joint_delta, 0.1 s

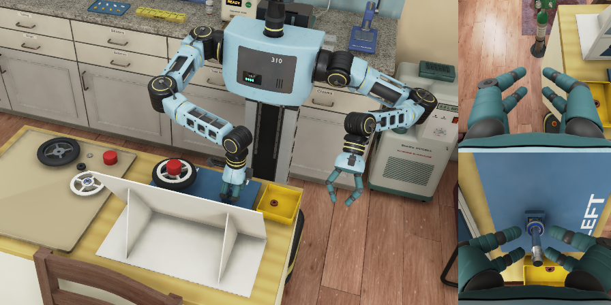R joints 78 13 -88 85 -102 88 72, 461 14 38, 0 0 -100, -100 0 0, 33, tips 19 -24 108, 19 25 110, -19 22 109, -19 -23 109. L joints -17 74 19 136 54 -70 131, 469 333 142, 65 -1 -76, -1 -100 0, 24, tips 19 20 130, 19 -21 131, -19 -20 131, -19 20 131. Torso joints 690. Base. Camera 1494 293 1112, -73 -21 -64, -31 95 4

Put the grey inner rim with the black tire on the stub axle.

R505500504503504506501499t500500500i500500499m500501500r500499500 L500500500500500500500501i500499500m500500500r500501500 B500500500
